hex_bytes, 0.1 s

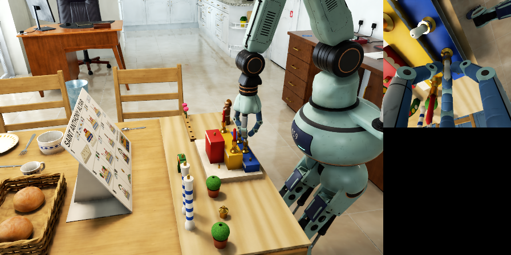R 179 525 936, 1 100 -2, 64 -2 -77, 14, tips 0 -16 146, 13 7 146, -12 7 146. Base. Camera 663, -1 47 88, 100 2 0

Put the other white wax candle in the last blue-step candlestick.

7FF80278D80080080093D8007D07FF82F8178007D38177FF800800800
